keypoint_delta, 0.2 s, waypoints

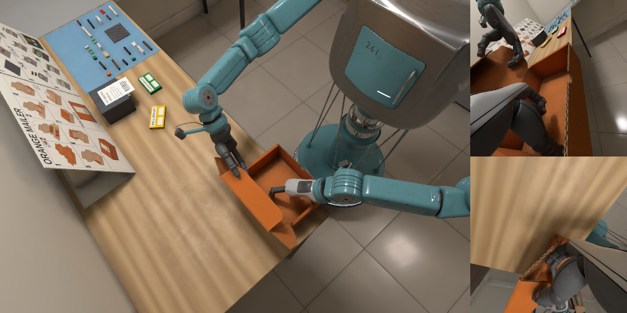R -30 738 316, 44 25 -86, 17 92 35, 57, tips 14 12 124, 22 84 126, 4 85 125. L 132 879 294, -2 100 0, 97 2 -25, 76, tips 14 14 122, 21 -42 63, 4 -111 123. Base. Camera 892, -5 89 45, 100 6 0

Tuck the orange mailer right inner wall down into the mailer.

R500499501509481499491523505t501492501i501520498m500510500 L506520496486499507515500499t499499501i500500500m500505502 B500500500
